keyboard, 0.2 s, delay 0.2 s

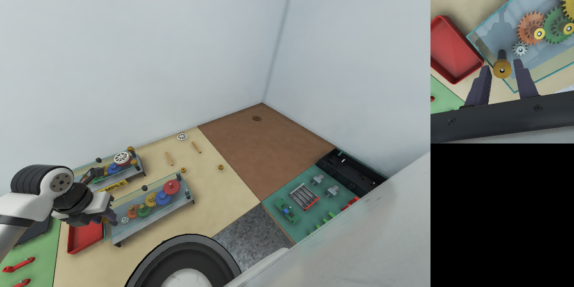R -346 485 153, 0 100 0, 98 0 17, 34. Base. Camera 595, 0 71 71, 100 0 0

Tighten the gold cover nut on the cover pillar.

> r1 q22
